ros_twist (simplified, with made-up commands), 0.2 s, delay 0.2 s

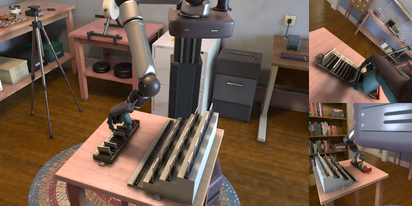R 492 -293 52, 0 0 -100, -33 -94 0, 29, tips 16 17 124, 15 76 125, 6 45 63, -10 43 56, -22 42 51. Base. Camera 1408 -150 720, -86 -1 -51, -2 100 2

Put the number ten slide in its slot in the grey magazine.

twist: {linear: {x: -0.001, y: 0.004, z: 0.056}, angular: {x: 0.00, y: 0.01, z: 0.04}}
gripper: {position: 0.032}
thumb: {thumb_x: -0.001, thumb_y: -0.037, thumb_z: 0.001}
index: {index_x: -0.003, index_y: 0.037, index_z: 0.001}
middle: {middle_x: 0.000, middle_y: 0.000, middle_z: 0.000}
ring: {ring_x: 0.000, ring_y: 0.000, ring_z: 0.000}
little: {little_x: 0.000, little_y: 0.000, little_z: 0.000}
cmd_vel: {linear: {x: 0.000, y: 0.000}, angular: {z: 0.00}}
